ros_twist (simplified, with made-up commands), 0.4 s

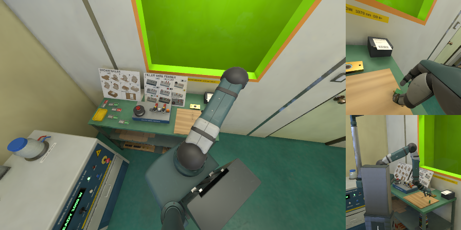R 257 -436 949, 35 -3 -94, -7 -100 0, 14, tips 15 26 125, 15 67 126, 6 44 74. Base. Head -35 56. Camera -2 132 1797, 46 -32 -83, -57 -82 0

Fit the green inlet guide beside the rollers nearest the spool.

twist: {linear: {x: -0.002, y: -0.048, z: -0.099}, angular: {x: -0.02, y: -0.15, z: -0.18}}
gripper: {position: 0.015}
thumb: {thumb_x: 0.000, thumb_y: 0.000, thumb_z: 0.000}
index: {index_x: 0.000, index_y: 0.000, index_z: 0.000}
middle: {middle_x: 0.000, middle_y: 0.000, middle_z: 0.000}
cmd_vel: {linear: {x: 0.000, y: 0.000}, angular: {z: 0.000}}
head: {pan: 0.00, tilt: 0.00}
